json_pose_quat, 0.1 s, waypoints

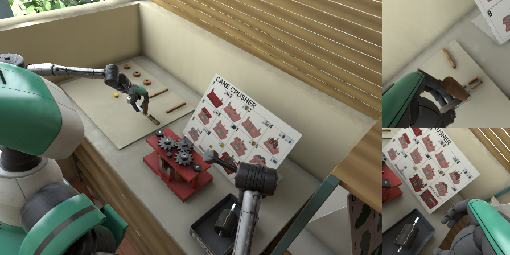R 430 -376 259, -1 0 -100, 98 18 -1, 44, tips 15 17 124, 23 76 126, 6 77 126, -10 40 66, -21 39 59. L 595 241 74, -1 -1 -100, -99 11 1, 11, tips 16 -36 123, 23 -62 125, 5 -61 125, -11 -43 56, -22 -42 51. Base. Camera 9 -489 846, 59 44 -68, 66 -74 9
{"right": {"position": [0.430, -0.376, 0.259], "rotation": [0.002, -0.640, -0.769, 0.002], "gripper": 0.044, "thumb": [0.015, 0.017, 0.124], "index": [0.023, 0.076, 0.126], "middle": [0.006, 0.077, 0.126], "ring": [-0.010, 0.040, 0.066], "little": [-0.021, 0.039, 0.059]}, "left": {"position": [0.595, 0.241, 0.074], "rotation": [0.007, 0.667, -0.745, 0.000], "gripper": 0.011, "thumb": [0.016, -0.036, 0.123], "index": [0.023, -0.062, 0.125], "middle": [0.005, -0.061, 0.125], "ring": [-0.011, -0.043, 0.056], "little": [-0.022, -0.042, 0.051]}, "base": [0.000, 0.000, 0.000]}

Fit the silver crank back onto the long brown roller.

{"right": {"position": [0.430, -0.376, 0.258], "gripper": 0.045, "thumb": [0.015, 0.015, 0.124], "little": [-0.021, 0.039, 0.058]}, "left": {"position": [0.573, 0.115, 0.134], "rotation": [0.006, 0.671, -0.742, 0.000], "gripper": 0.000, "thumb": [0.016, -0.056, 0.115], "index": [0.022, -0.051, 0.122], "middle": [0.005, -0.050, 0.119], "ring": [-0.010, -0.042, 0.056], "little": [-0.021, -0.041, 0.052]}, "base": [0.000, 0.000, 0.001]}
